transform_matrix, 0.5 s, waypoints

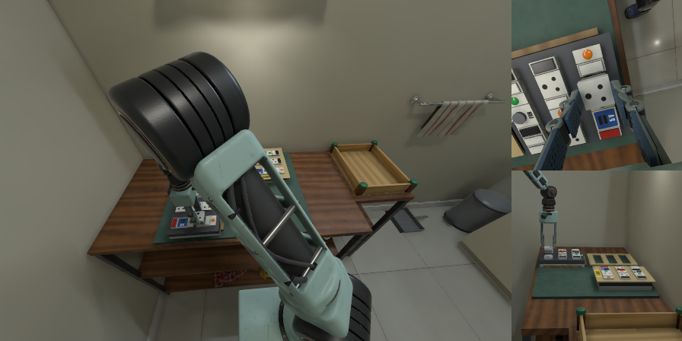R 375 333 119, 0 -1 -100, -100 -1 0, 44. Base. Camera 2 130 709, 71 -5 -70, -8 -100 0
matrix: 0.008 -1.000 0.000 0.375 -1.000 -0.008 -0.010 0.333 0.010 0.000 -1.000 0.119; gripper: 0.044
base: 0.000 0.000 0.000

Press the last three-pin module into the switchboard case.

matrix: 0.007 -1.000 -0.001 0.376 -1.000 -0.007 -0.003 0.334 0.003 0.001 -1.000 0.104; gripper: 0.033
